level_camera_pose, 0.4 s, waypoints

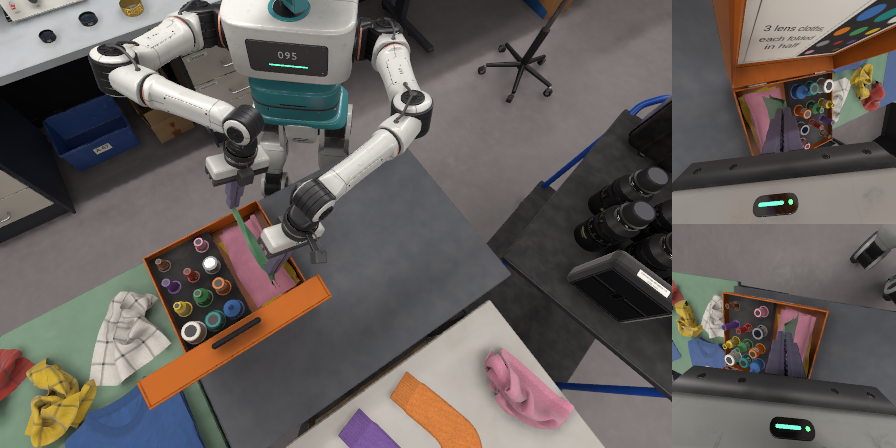R -223 796 388, -28 95 -17, 80 33 51, 2. L -113 797 219, -38 89 -25, -75 -45 -48, 2. Base. Camera 1849, 4 92 39, 100 -5 0
R444699347472595483580533551002 L472699305462589475425455452002 B500500500

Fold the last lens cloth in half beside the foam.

R435704341466591478577540549002 L463704299454584470430445455000
